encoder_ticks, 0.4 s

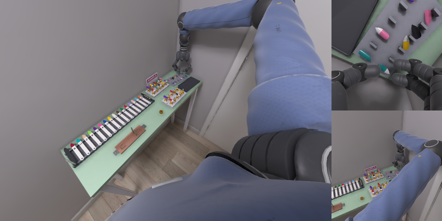R joints 112 47 -125 76 -74 17 67, 879 -534 45, 2 -2 -100, 64 77 0, 20, tips 0 -22 158, 15 21 160, -15 21 160. Torso joints 601. Base. Camera 127 -40 572, 58 -27 -77, -42 -91 0
3320,2579,621,2914,1203,2241,2811,20,0,-22,158,15,21,160,-15,21,160,601,0,0,2048

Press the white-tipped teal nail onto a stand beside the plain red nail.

3293,2569,625,2859,1215,2241,2836,21,0,-22,158,15,21,160,-15,21,159,601,0,0,2048
